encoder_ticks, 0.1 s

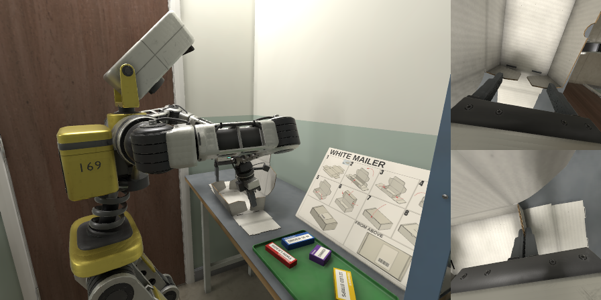R joints 93 19 -115 98 -107 67 -83, 463 -61 45, 26 -6 -96, -22 -98 0, 2. L joints 98 33 -114 87 98 -70 -51, 491 165 81, 0 0 -100, -97 23 0, 91. Torso joints 403. Base. Camera -81 -677 455, 54 81 -23, 83 -56 -1
3109,2261,736,3158,836,2809,1108,2,3158,2420,748,3043,3160,1248,1465,91,403,0,0,2048

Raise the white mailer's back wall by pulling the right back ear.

3100,2257,734,3144,841,2802,1091,0,3145,2415,747,3031,3155,1256,1460,91,403,0,0,2048
